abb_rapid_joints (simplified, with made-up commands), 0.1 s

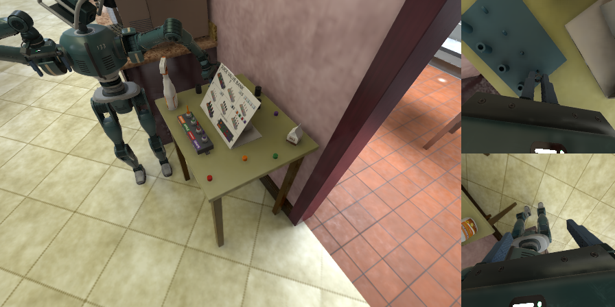R joints 133 43 -85 118 -45 103 -98, 279 -138 360, -1 0 -100, 0 -100 0, 110. L joints 125 37 111 112 102 44 73, 159 643 38, 22 27 -94, 77 -64 -1, 14. Torso joints 494. Base. Camera 1412 316 907, -59 21 -78, 33 94 1
T_ROB_R: MoveAbsJ [132.8,42.6,-85.4,117.8,-44.8,102.8,-98.0], v10, fine, tool0;
T_ROB_R: g_MoveTo 110.0;
T_ROB_L: MoveAbsJ [125.5,36.8,110.9,112.2,102.4,43.8,72.6], v10, fine, tool0;
T_ROB_L: g_MoveTo 13.6;
Set_torso [493.7];
Set_base [0.0,0.0,0.0];

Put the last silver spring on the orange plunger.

T_ROB_R: MoveAbsJ [132.8,42.6,-85.4,117.8,-44.8,102.9,-98.1], v10, fine, tool0;
T_ROB_L: MoveAbsJ [128.1,30.4,106.2,115.4,96.1,46.7,76.2], v300, fine, tool0;
T_ROB_L: g_MoveTo 10.0;
